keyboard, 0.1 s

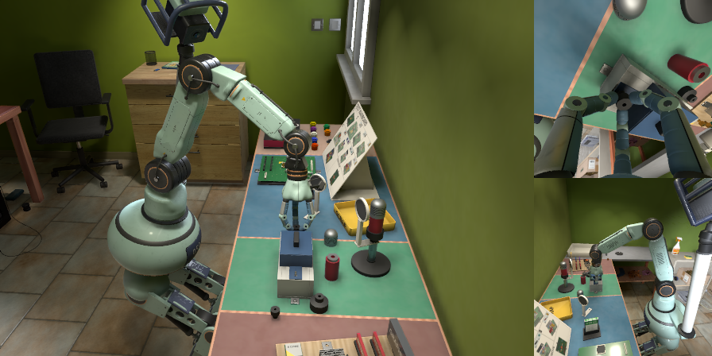R 77 722 1019, -2 97 -23, 3 -23 -97, 18, tips 0 -17 145, 15 10 145, -16 7 145. Base. Camera 820, -1 48 88, 100 2 0

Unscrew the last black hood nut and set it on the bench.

> i1 q11 j3 x15 thumb 0 2 -1 index -1 -1 0 middle 2 -2 -1
